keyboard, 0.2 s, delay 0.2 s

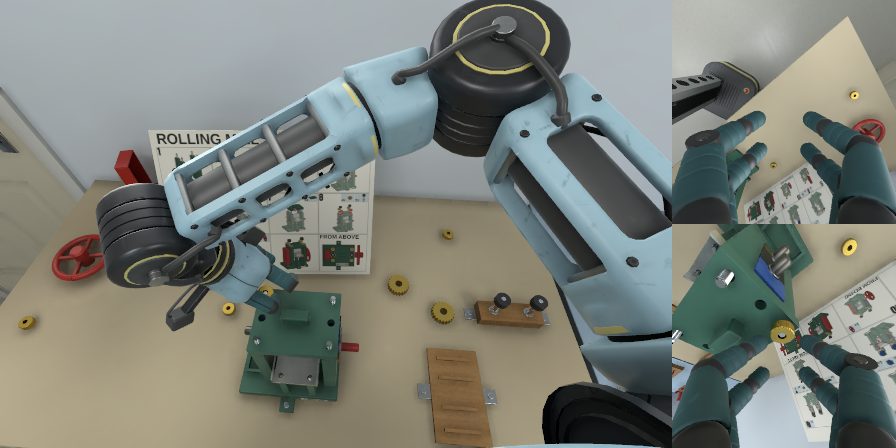R -93 424 237, 29 90 32, -74 0 68, 30, tips 19 -23 131, 19 23 132, -19 23 131, -19 -23 131. L -459 355 84, 0 100 0, -72 0 70, 35, tips 18 26 131, 19 -25 131, -19 -26 131, -19 26 131. Base. Camera 1485, 0 78 62, 100 0 0

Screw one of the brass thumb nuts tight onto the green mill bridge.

R> a4 f4 s1 q20 x10 thumb 0 9 0 index 0 -6 -1 middle 0 -8 0 ring 0 8 0
